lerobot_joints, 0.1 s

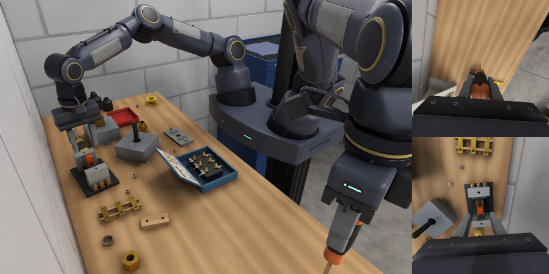R joints 0 66 26 46 -44 79 111, 653 -120 977, 0 0 -100, 100 6 0, 44. L joints 3 42 -66 49 27 91 51, 487 539 1144, 0 0 -100, -98 -21 0, 33. Torso joints 577. Base. Camera 762 628 1425, -49 -69 -53, -81 58 0
{"right_j1.pos": -0.3, "right_j2.pos": 66.0, "right_j3.pos": 25.9, "right_j4.pos": 45.8, "right_j5.pos": -44.1, "right_j6.pos": 79.4, "right_j7.pos": 110.7, "right_grip.pos": 40, "left_j1.pos": 2.8, "left_j2.pos": 41.9, "left_j3.pos": -65.9, "left_j4.pos": 48.6, "left_j5.pos": 26.5, "left_j6.pos": 91.4, "left_j7.pos": 51.4, "left_grip.pos": 30, "t1.pos": 577.2, "forward.pos": 0.0, "left.pos": 0.0, "turn_left.pos": 0.0}

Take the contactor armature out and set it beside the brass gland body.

{"right_j1.pos": 0.0, "right_j2.pos": 66.7, "right_j3.pos": 25.6, "right_j4.pos": 46.4, "right_j5.pos": -44.2, "right_j6.pos": 78.1, "right_j7.pos": 111.0, "right_grip.pos": 40, "left_j1.pos": 2.8, "left_j2.pos": 41.9, "left_j3.pos": -65.9, "left_j4.pos": 48.5, "left_j5.pos": 26.5, "left_j6.pos": 91.4, "left_j7.pos": 51.4, "left_grip.pos": 0, "t1.pos": 577.1, "forward.pos": 0.0, "left.pos": 0.1, "turn_left.pos": 0.0}
